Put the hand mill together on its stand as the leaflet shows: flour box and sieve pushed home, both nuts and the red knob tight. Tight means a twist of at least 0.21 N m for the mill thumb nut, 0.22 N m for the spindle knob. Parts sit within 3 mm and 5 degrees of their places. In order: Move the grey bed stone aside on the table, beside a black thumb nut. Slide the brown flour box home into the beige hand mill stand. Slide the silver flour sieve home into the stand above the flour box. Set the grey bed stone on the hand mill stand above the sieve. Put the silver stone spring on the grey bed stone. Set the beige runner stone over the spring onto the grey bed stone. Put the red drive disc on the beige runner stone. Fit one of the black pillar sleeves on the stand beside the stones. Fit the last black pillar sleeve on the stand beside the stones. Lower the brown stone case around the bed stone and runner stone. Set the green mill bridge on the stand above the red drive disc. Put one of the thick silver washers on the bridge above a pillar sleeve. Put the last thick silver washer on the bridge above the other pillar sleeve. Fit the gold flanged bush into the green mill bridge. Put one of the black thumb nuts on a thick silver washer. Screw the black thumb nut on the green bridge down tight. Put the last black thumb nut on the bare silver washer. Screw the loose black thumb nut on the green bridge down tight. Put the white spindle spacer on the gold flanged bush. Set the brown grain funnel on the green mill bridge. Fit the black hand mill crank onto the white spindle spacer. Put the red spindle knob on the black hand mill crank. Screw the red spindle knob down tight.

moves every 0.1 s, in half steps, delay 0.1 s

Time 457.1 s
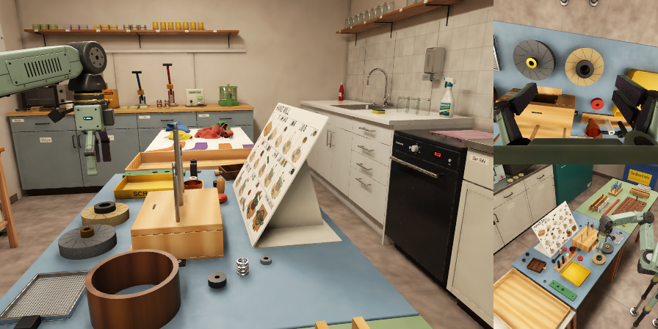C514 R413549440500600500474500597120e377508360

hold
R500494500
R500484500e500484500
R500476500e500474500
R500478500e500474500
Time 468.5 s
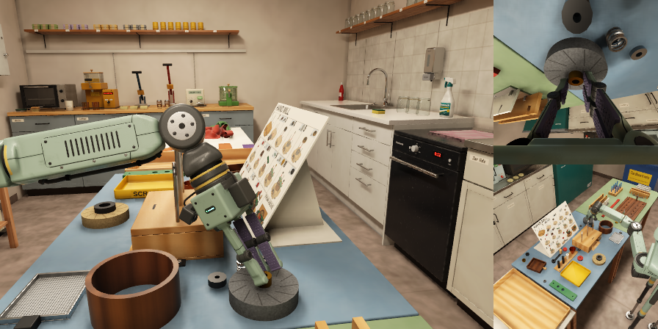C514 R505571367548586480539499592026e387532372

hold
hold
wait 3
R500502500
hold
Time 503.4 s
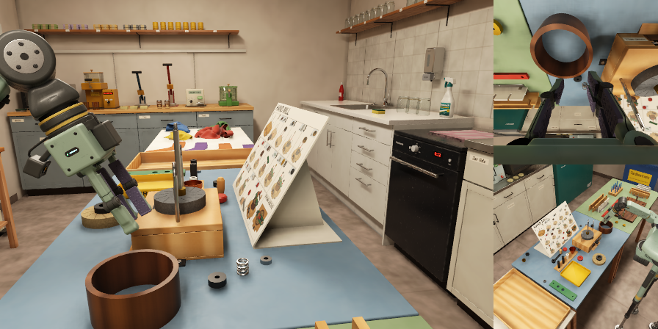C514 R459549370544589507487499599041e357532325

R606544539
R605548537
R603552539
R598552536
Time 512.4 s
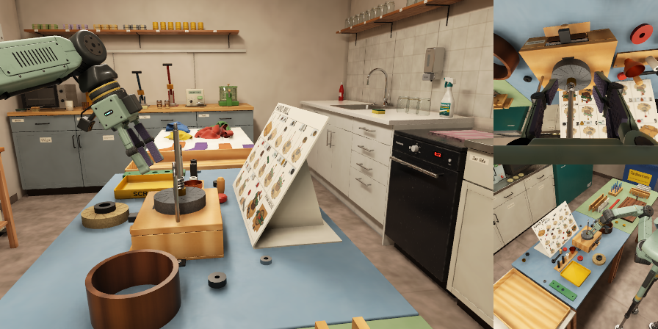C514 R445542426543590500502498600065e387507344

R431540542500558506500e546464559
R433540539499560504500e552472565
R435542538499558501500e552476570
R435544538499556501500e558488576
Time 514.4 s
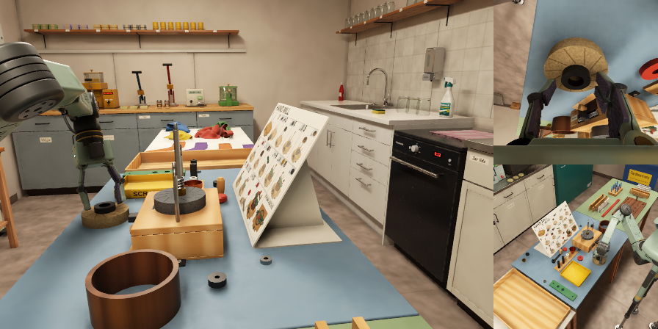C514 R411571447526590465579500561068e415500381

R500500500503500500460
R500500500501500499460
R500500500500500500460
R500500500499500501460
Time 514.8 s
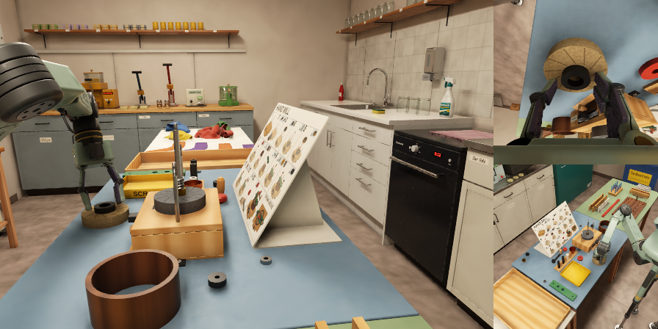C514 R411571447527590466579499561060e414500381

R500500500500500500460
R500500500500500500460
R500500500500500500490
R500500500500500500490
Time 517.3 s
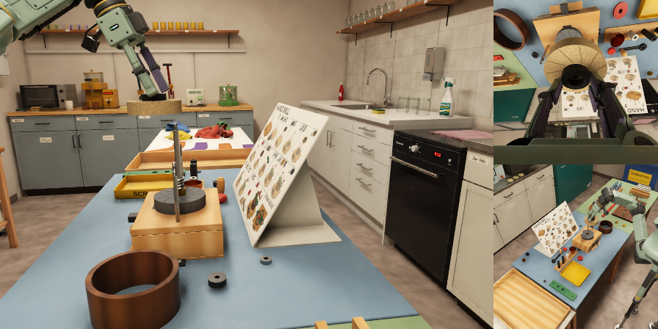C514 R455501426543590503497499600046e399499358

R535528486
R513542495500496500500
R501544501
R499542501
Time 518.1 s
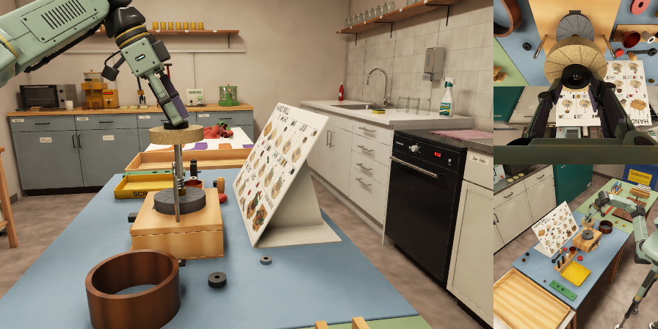C514 R464518423543590507487499599046e398509351

R497570500
R497550500
R497526500
hold
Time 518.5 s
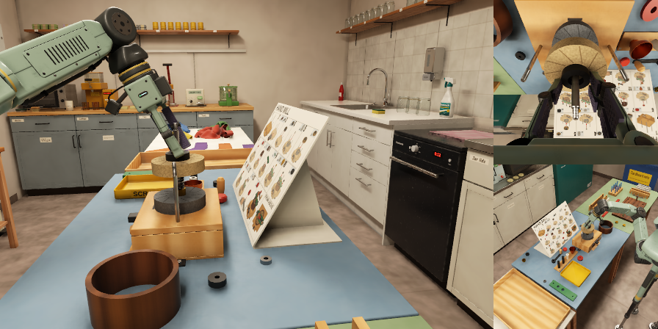C514 R464534423543590507487499599046e397517347

hold
hold
hold
hold
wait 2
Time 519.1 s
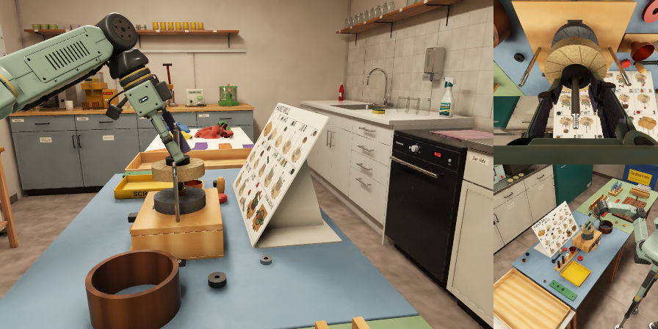C514 R464535423543590507487499599046e397517347

R499504499501500501500
R499512499500500503500
R499516499500500503500
R497518500
R497520500
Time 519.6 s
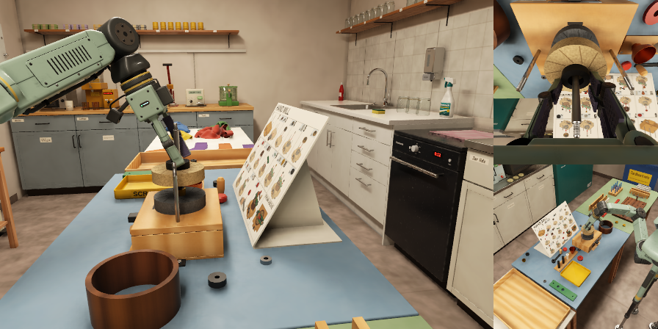C514 R464538423541591507487498599046e397519346

R500520500
R500518500
R497516500
R497514500
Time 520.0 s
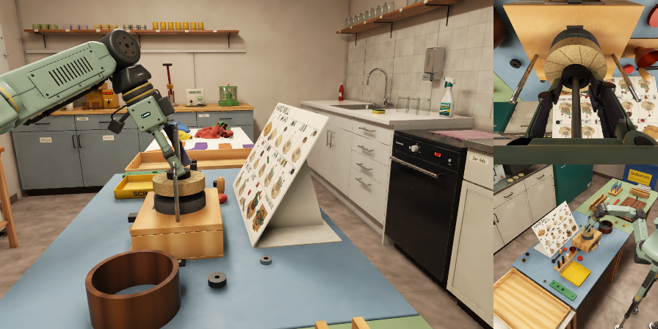C514 R464543423541591507487498599046e397521345

R497512500
R500504500
R500498500
hold
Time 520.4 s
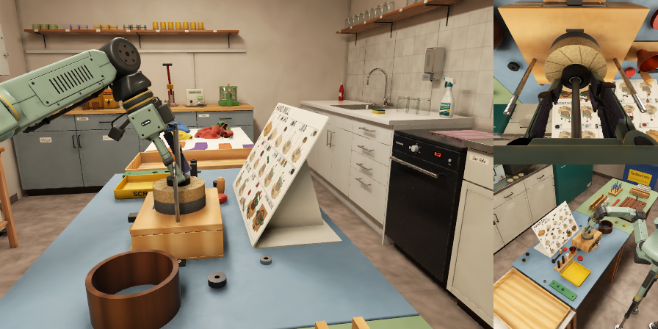C514 R463546423541591507487498599046e397523345

hold
R500500500500500500516
hold
hold
hold
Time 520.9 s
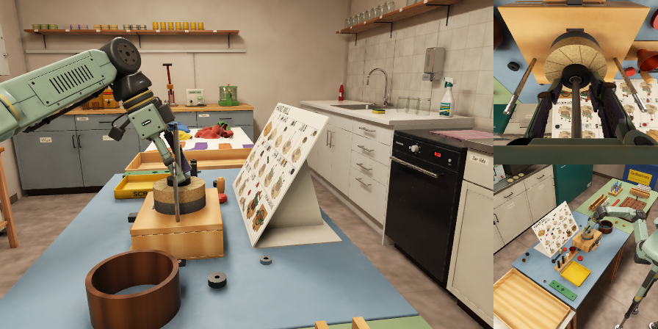C514 R464546423541591507487498599050e397523345

hold
hold
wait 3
R472480495
R447462492500500500504
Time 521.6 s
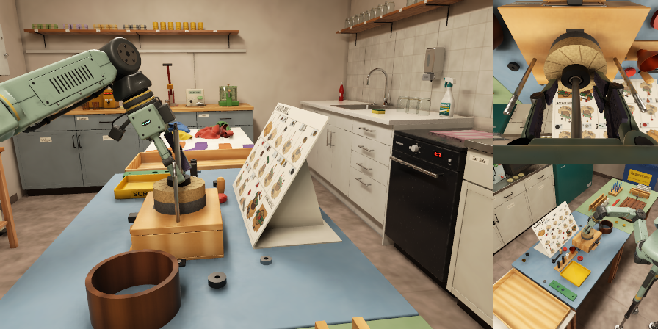C514 R464546423541591507487498599062e397523345

R445458501
R460472523
R470492559500500503500
R476510590499500504500
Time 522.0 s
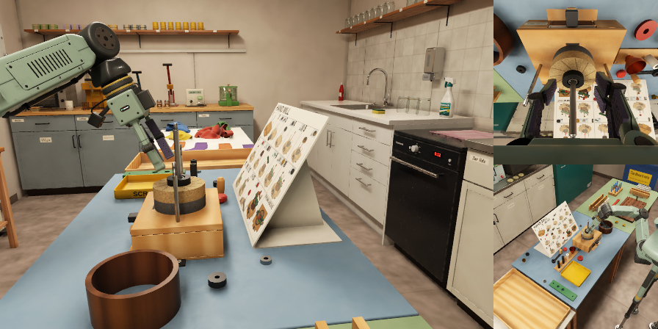C514 R453539424541591507487498599066e394518344

R478532608497500506500
R477550613497500506500
R476566608499500507500e564494576
R477574598500500506500e561508573
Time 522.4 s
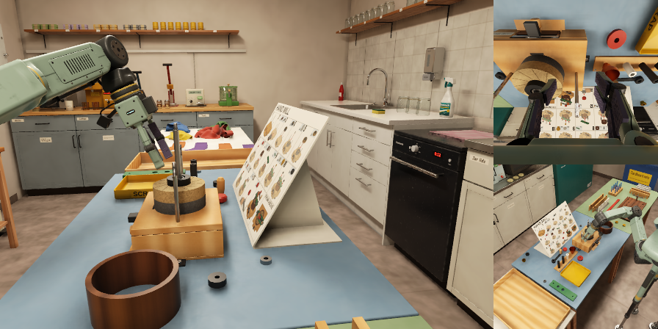C514 R448545445538592506487499599066e405512357

R475586591500498506500
R477588580499498504500
R482580557
R491564533501500501500
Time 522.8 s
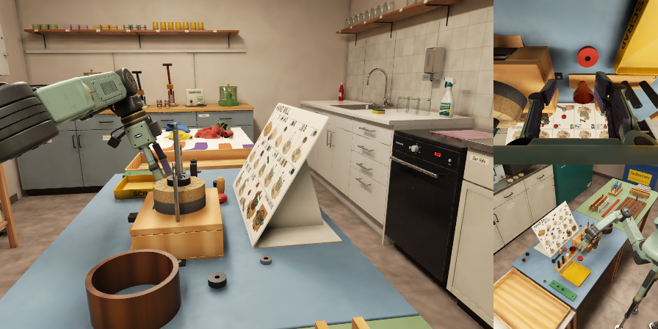C514 R443562465534594504487500599066e417514373

R496538513
hold
hold
R500498500
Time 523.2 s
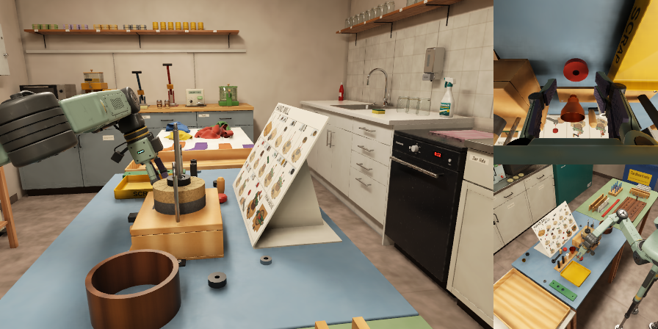C514 R442571469534594504487500599066e420517376

R500502500
R500518500
R500532500
R500530500
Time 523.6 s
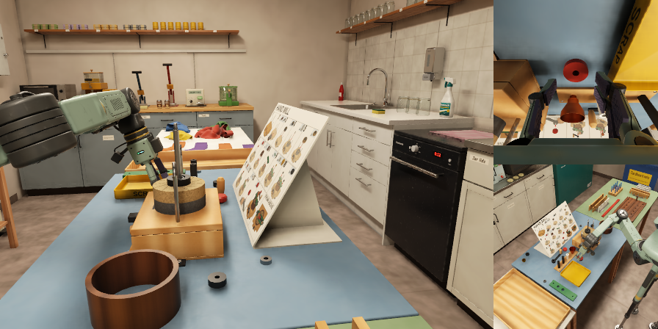C514 R442572469534594505487500599066e420518376

R500520500
hold
hold
hold
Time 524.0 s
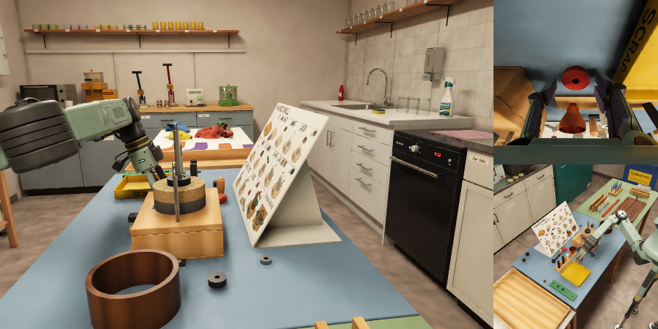C514 R442577469534594505487500599066e421520376

R500500500500500500472
hold
hold
hold
hold
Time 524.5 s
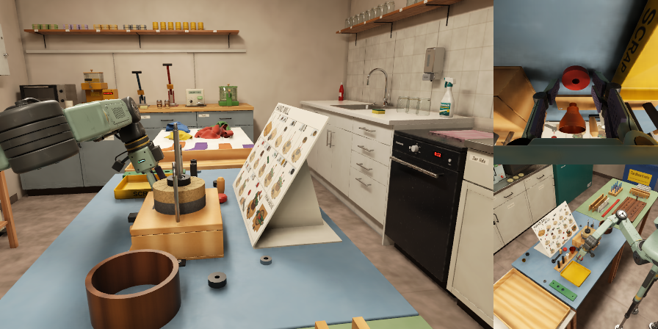C514 R442577469534594505487500599052e421520376

hold
hold
hold
hold
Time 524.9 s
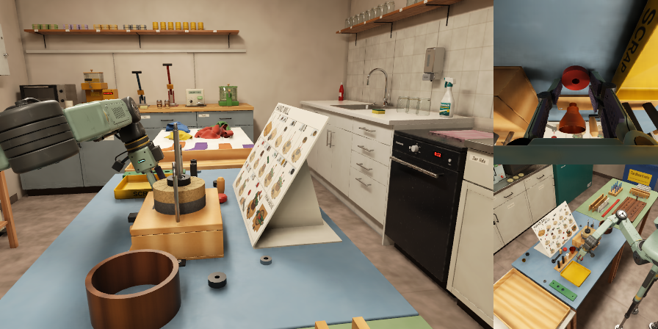C514 R442577469534594505487500599047e421520376

hold
R500464500
R501428499
R504400490
R507388484e481460494
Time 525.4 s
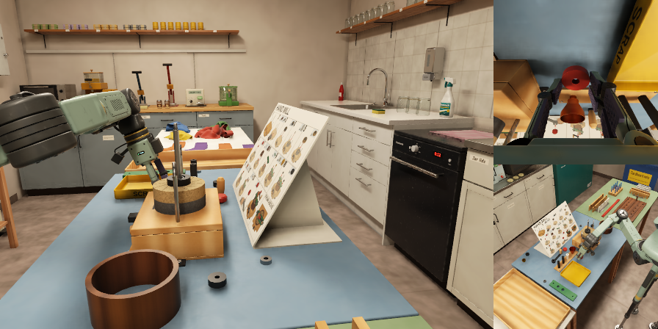C514 R442570469534594505487499599047e420516376

R512384476e478462491
R516384468e476462488
R520390458
R525394447
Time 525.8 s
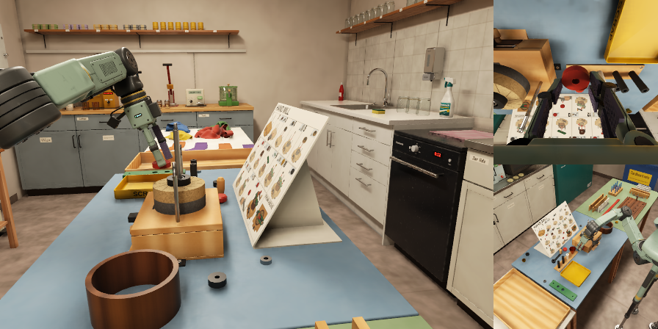C514 R444545464533594505487499599047e415508374

R532402437
R536414429
R540424419
R542434411
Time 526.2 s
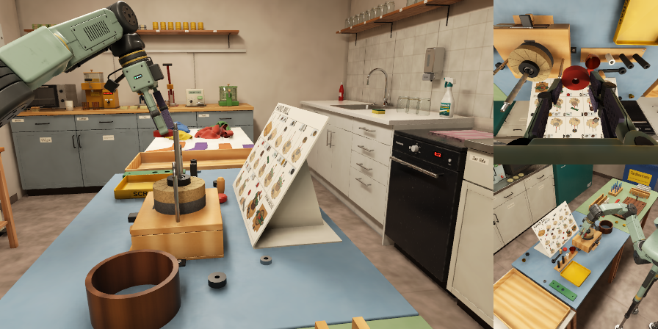C514 R451524451533594505487499599047e409502368

R545450402
R546466401
R538488418
R528504441
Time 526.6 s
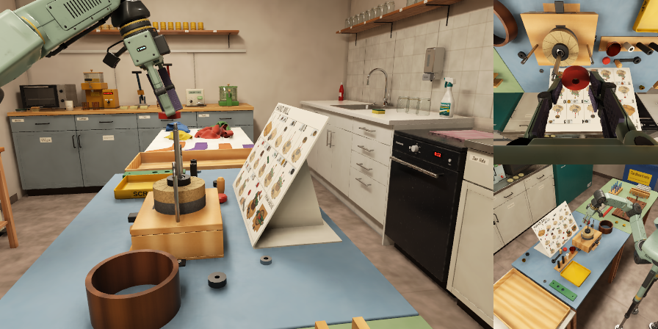C514 R460512431533594505487499599047e403503360

R516508468
hold
hold
hold
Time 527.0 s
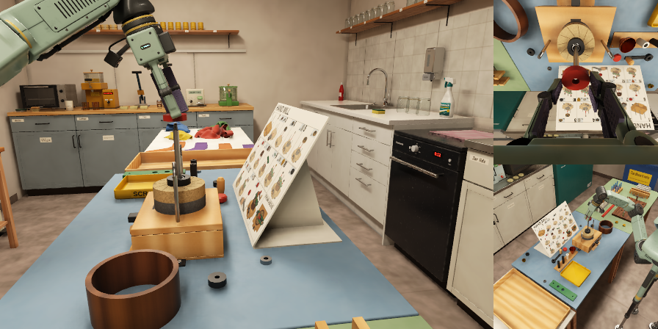C514 R464513422534594505487499599047e401505357

hold
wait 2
R500502500
hold
hold
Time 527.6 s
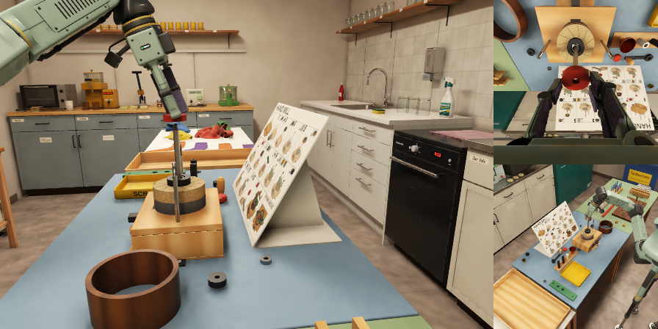C514 R464513423534594505487500599047e401505357

hold
R500508500
R500518500
R500524500
R500526500
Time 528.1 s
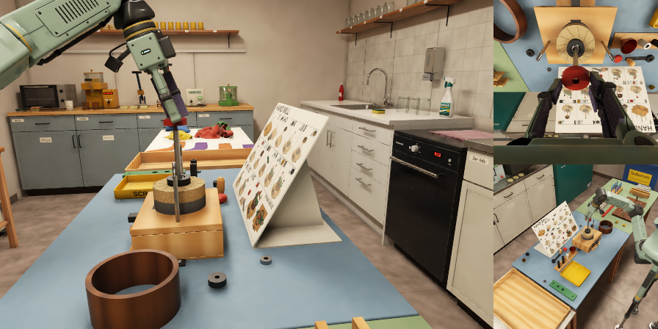C514 R464516423534594505487500599047e401507356

R500536500
R500548500
R500564500e487514479
R500574500e482514475
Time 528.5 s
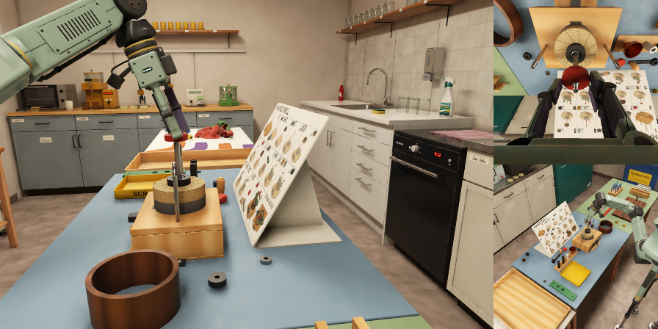C514 R464525423534594505487500599047e401510353

R500578500e489526476
R500576500
R500556500
R499528501
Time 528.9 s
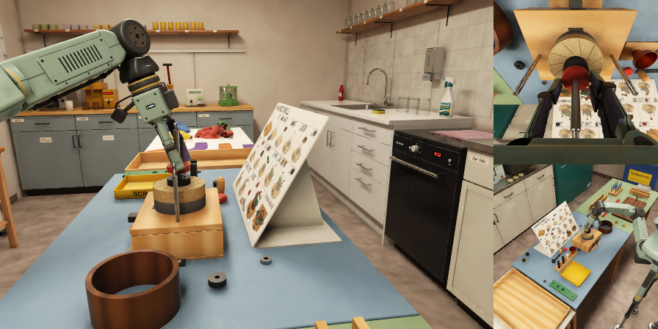C514 R464541423534594505487500599047e399515349

R499512501
R500504500
hold
hold
R500500500
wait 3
R500500500500500500513
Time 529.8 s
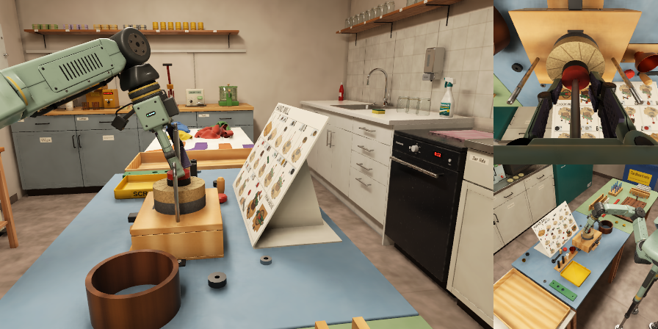C514 R464543423534594505487500599047e399517348

hold
hold
hold
hold
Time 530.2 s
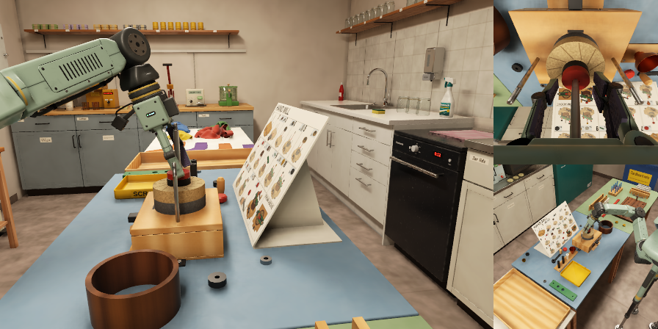C514 R464543423534594505487500599060e399517348

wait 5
R501500499
hold
hold
hold
R473480497
R449458496500500500478
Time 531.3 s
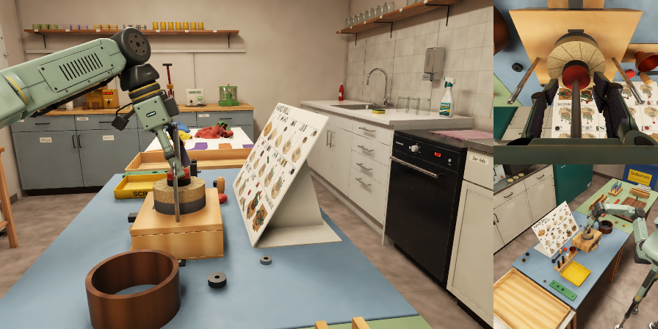C514 R464543423534594505487500599060e399517348

R446450505
R460456523500500503500
R479464555500500506500
R495470585499500507500
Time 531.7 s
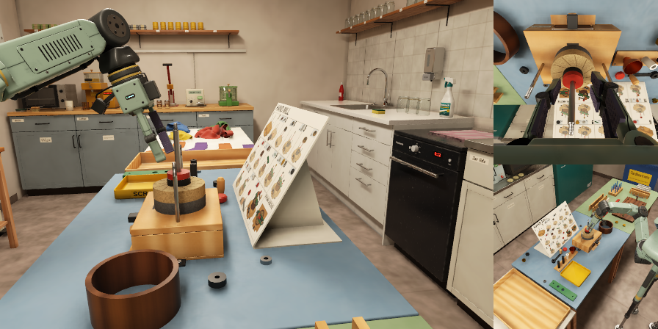C514 R454534424534594505487499599047e395512347

R505480606498500511500
R511488620498500511500
R511500623499500513500
R510508624499500513500
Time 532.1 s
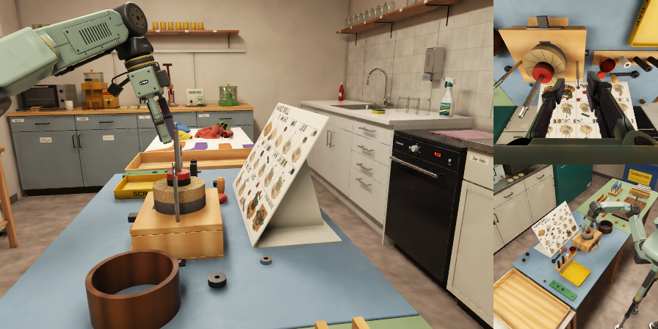C514 R454529445527596503487500599038e407502365

R509516623499498513500
R507522624499498516500
R506530623499500516500
R506536617499500513500
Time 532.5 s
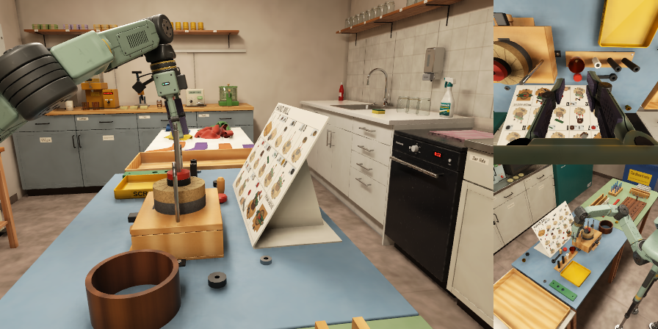C514 R456532472515599502487500599038e418500391

R503544617499500513500
R501550616500500511500
R501556610500500511500
R502562600500500508500
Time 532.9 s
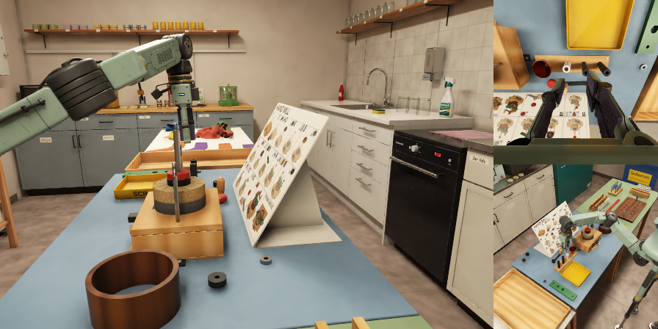C514 R456540497505600500487500599038e424504416

R503562573500500506500
R502554548
R504532520
R502512504
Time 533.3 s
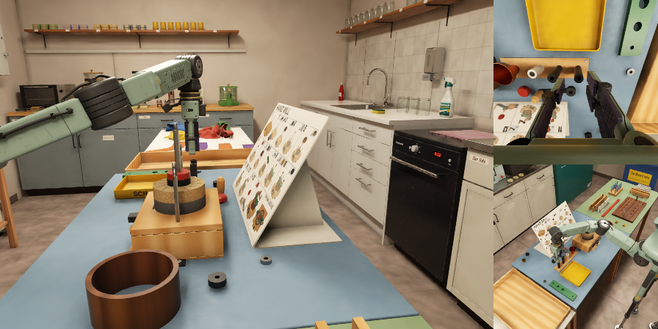C514 R456553514499600499487501599038e424512433

hold
hold
R500524500
R499546501
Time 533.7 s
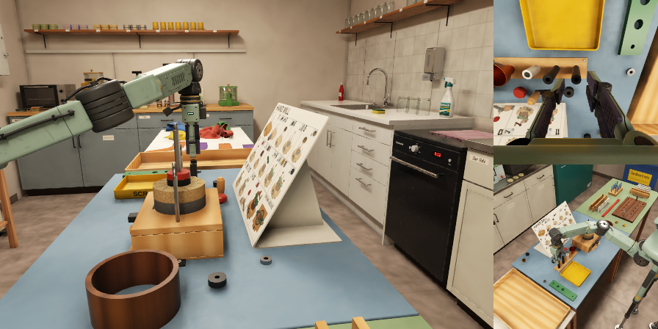C514 R457554515500600500487500599038e425513432

R500554500
R500550500
R500538500
R500526500
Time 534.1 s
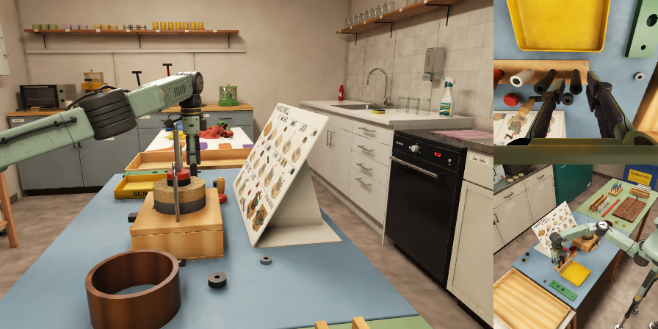C514 R456564515500600500487500599038e427517431

R500512500
hold
R500500500
R500500500500500500476
hold
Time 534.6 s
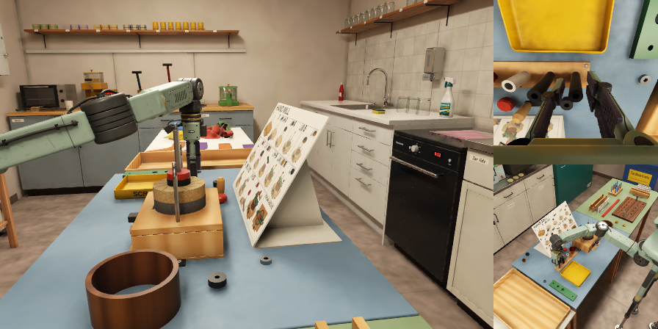C514 R456568515500600500487500599038e427519430

hold
hold
hold
hold
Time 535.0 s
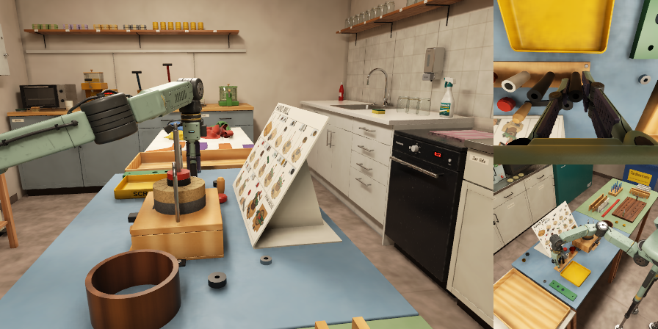C514 R456568515500600500487500599018e427519430

hold
R500500500500500500494
hold
hold
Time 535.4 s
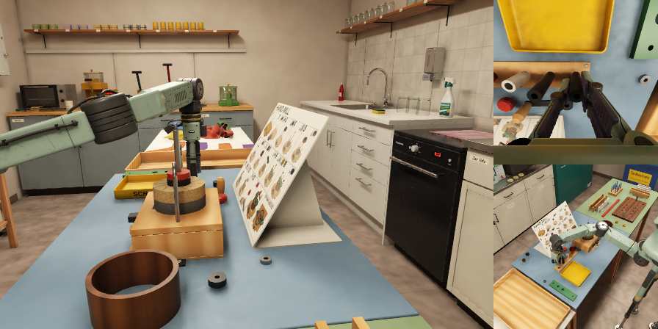C514 R456568515500600500487500599018e427519430

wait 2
R501464499
R501428496
R499400483
R500390467
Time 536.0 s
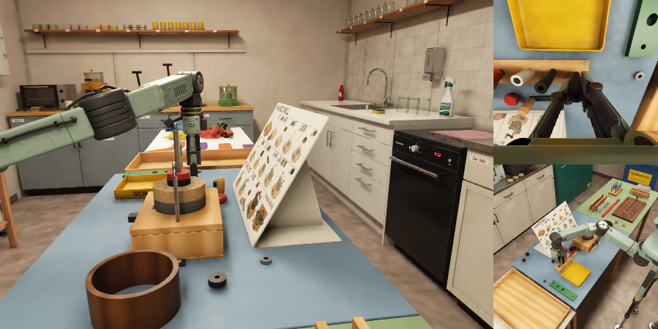C514 R457561515500600500487500599018e426516431

R502394445
R506402426
R507416411
R506428399
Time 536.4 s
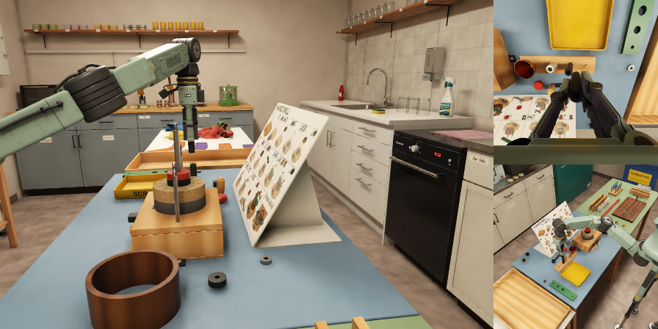C514 R457538504500600501487499599018e423505425

R506440391
R506450385
R508462379
R508470377
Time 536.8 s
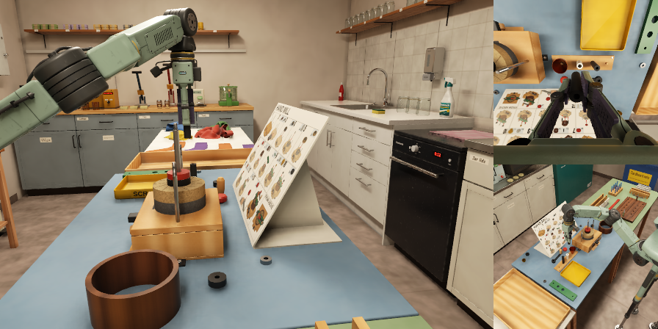C514 R458524480500600501487499599018e420499406

R507480375
R507492378
R506504399
R504512428
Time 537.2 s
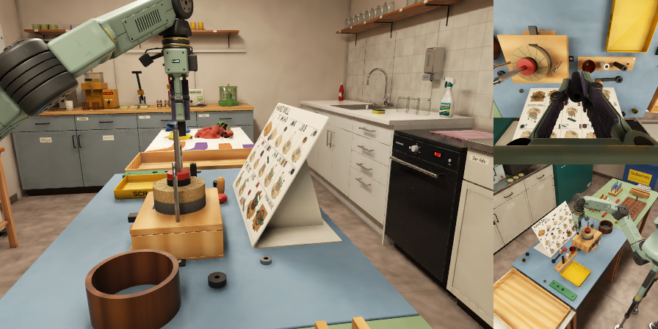C514 R460519454500600501487499599017e416498386

R503510465
R502504489
hold
hold
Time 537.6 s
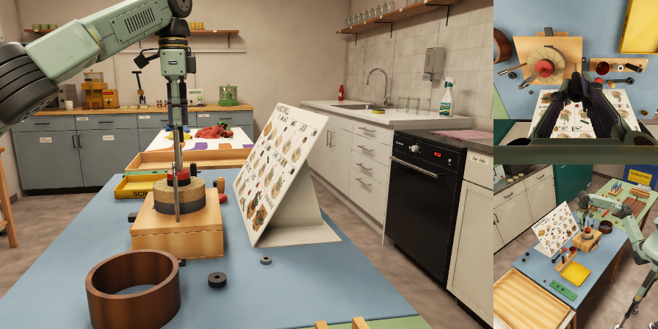C514 R461521444500600500487500599017e414500379

R500508500e497498494
R501518499
R501530499
R500542500
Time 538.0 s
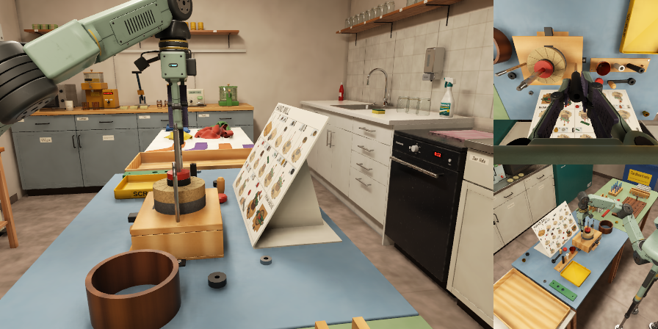C514 R461523444500600500487500599017e414500378

R500558500
R500568500
R500572500
R500572500
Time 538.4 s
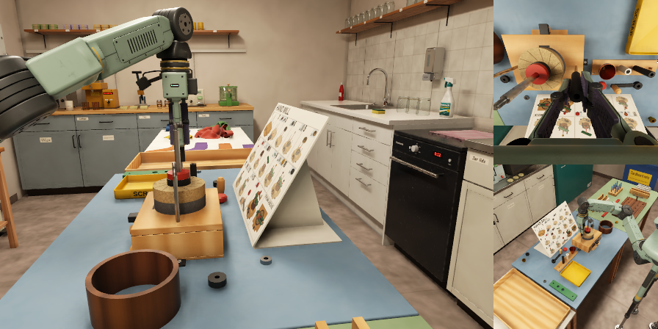C514 R461534444500600500487500599017e415506374

R500568500
R500560500
R500542500
R500524500
